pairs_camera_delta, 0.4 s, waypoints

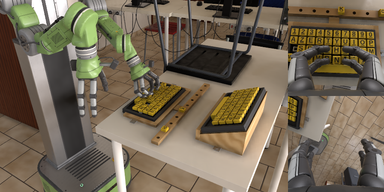R -156 11 859, 6 85 52, -11 52 -85, 126, tips 18 -74 147, 18 74 147, -18 74 147, -18 -74 147. L 37 -9 1201, 49 85 17, -53 45 -72, 27, tips 18 21 131, 18 -22 131, -18 -23 131, -18 23 131. Base. Camera 653, -4 -86 -51

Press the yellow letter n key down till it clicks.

R: position x=+0 y=+0 z=+0 | L: position x=+0 y=-9 z=-6 rotation rx=-0.1 ry=+0.1 rz=-0.1 grip=-7 thumb thumb_x=+0 thumb_y=-2 thumb_z=+0 index index_x=+0 index_y=+3 index_z=+0 middle middle_x=+0 middle_y=+3 middle_z=-1 ring ring_x=+0 ring_y=-3 ring_z=-1 | base forward=+0 left=+0 turn_left=+0.0
